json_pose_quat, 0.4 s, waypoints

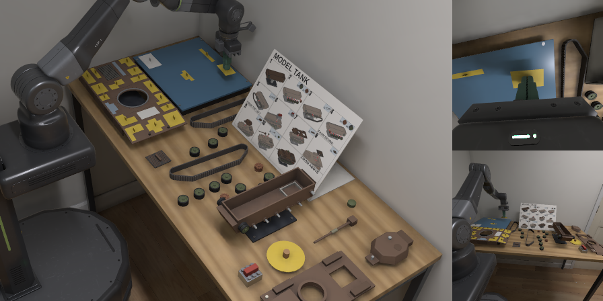R 742 -14 901, 0 0 -100, -11 -99 0, 1. Base. Camera -302 -1422 2102, 44 58 -68, 82 -56 5
{"arm": {"position": [0.742, -0.014, 0.901], "rotation": [0.001, 0.998, -0.056, -0.001], "gripper": 0.001}, "base": [0.000, 0.000, 0.000]}

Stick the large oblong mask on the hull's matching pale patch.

{"arm": {"position": [0.636, -0.029, 0.911], "rotation": [0.001, 0.962, -0.273, 0.000], "gripper": 0.000}}
